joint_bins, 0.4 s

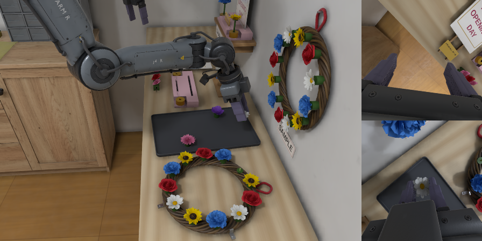R joints 12 3 -14 76 41 -69 17, 546 -297 98, 29 -28 -91, -70 -72 0, 30. L joints 35 64 -54 94 -67 -20 -58, 445 405 176, 14 -7 -99, 27 -96 11, 94. Torso joints 616. Base. Camera 74 -872 644, 33 71 -62, 91 -41 0

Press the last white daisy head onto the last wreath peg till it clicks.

98 136 163 161 111 126 117 74 128 128 128 128 128 128 128 255 128 128 128 128
